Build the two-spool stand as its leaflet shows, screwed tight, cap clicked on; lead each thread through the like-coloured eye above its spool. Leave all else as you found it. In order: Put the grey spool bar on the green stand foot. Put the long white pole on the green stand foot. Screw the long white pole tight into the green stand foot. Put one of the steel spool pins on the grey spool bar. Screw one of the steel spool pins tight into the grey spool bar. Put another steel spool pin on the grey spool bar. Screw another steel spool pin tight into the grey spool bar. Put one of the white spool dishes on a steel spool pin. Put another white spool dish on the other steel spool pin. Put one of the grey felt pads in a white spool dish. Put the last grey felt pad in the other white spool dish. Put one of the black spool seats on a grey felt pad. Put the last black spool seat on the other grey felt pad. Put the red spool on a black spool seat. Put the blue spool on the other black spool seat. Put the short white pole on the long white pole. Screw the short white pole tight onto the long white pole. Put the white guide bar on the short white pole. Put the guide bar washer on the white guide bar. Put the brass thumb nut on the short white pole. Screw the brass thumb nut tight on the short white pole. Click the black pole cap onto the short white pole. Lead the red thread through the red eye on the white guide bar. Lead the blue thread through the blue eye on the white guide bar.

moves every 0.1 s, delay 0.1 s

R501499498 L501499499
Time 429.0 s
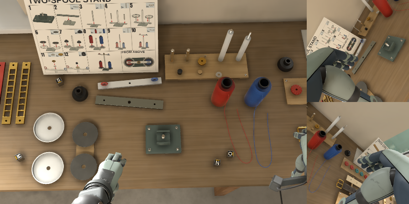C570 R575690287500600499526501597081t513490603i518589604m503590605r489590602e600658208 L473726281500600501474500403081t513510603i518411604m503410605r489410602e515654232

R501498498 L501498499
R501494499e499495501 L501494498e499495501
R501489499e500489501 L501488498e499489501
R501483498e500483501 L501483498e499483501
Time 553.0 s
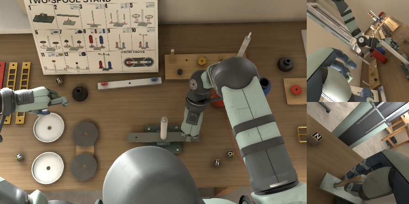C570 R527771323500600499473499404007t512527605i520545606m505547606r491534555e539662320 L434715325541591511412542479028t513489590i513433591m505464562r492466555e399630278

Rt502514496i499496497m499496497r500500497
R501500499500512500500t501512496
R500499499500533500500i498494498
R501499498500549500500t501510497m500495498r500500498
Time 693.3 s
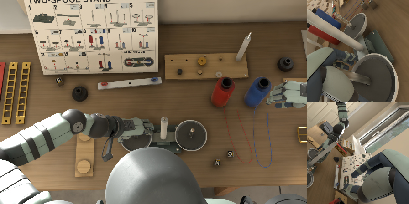C570 R575717327458591506411458517007t513525604i513553606m506536562r491533555e633671257 L481778323502600501404502471081t513516601i518408603m504408604r489409601e401706285

hold
Lt500499500
hold
L500498499
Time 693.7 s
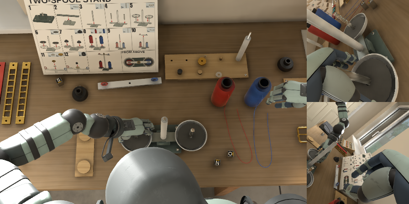C570 R575717327458591506411458517007t513525604i513553606m506536562r491533555e633671257 L481778323502600501404502471081t513513602i518411604m503407604r489407601e401706285

L500490499
L499479499
L499467499
L498460502500499500500i500502501m500502501r500502501e493484504
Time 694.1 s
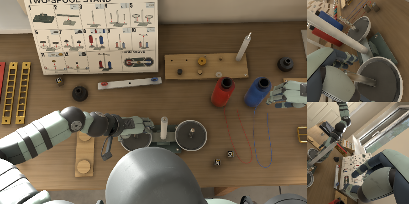C570 R575717327458591506411458517007t513525604i513553606m506536562r491533555e633671257 L481773323502600501404502471081t513513601i518411604m503407604r489407601e400704285

L489468512500495500500t500496502i500505501m500505501r500506502
L478482522499490501500t500493503i500508501m500509501r500509501
L469496531499485501500t500490503i500510500m500510501r500511501
L463505536500483500500t500491502i500510500m500510501r500511500
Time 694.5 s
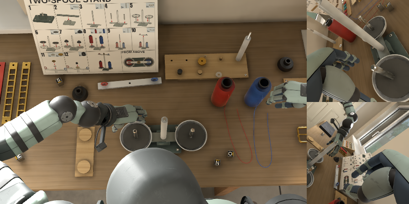C570 R575717327458591506411458517007t513525604i513553606m506536562r491533555e633671257 L474761332501600501409501458077t513508604i518420606m503415605r490416602e396696285

L459513533500482500500t500493501i500510500m500510501r500511500
L456516528500481501500t500494500i500505500m500511500r500511500e494502489
L455519524500482501500t500492500i500505500m500510500r500505500e495504489
L455519523500483501500t500491500i500503500m500504500r500505500e497503492
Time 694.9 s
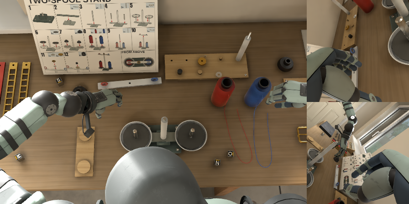C570 R575717327458591506411458517007t513525604i513553606m506536562r491533555e633671257 L458767344500600500421501438060t513500605i518428605m503427606r490427602e394696282

L456517527500486501500t500499500i500501500e501503499
L458514531500490500500t500497500i500504500m500502500
L463511534501493500500t500501500i500501500
L467509533501494501500t500497500
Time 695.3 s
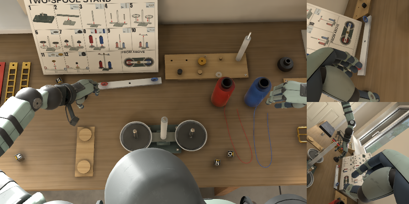C570 R575717327458591506411458517007t513525604i513553606m506536562r491533555e633671257 L440774356500600500434500425051t513494605i518432605m503430606r490431602e394697281

L474507525500496501500t500497500
L483504516500498500500
L491501507t500497500
L497500501i500502500m500501500
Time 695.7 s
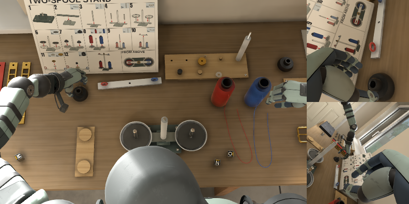C570 R575717327458591506411458517007t513525604i513553606m506536562r491533555e633671257 L430776366500600500438500422048t513492605i518432605m503432606r490431602e398697287

Lt500501500i500499500m500500499
Lt500500499i500501500
Lt500499500i500499500m500499500
hold
L501500499
hold
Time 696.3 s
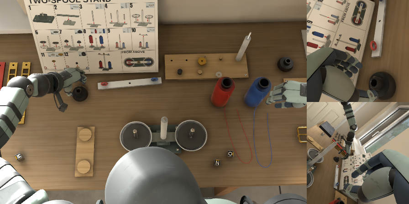C570 R575717327458591506411458517007t513525604i513553606m506536562r491533555e633671257 L430776366500600501438500422046t513490605i518432605m503431605r490431602e398697288

hold
hold
L500505499500499500500
L500511499
L500514499
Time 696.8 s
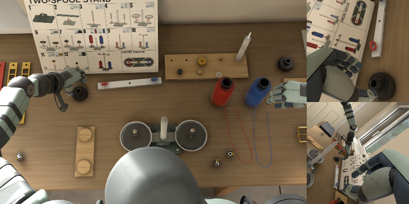C570 R575717327458591506411458517007t513525604i513553606m506536562r491533555e633671257 L430777366500600501438500421046t513490605i518432605m503431605r490431602e399698288

L499514500
L500513499
L500511499
L500506499
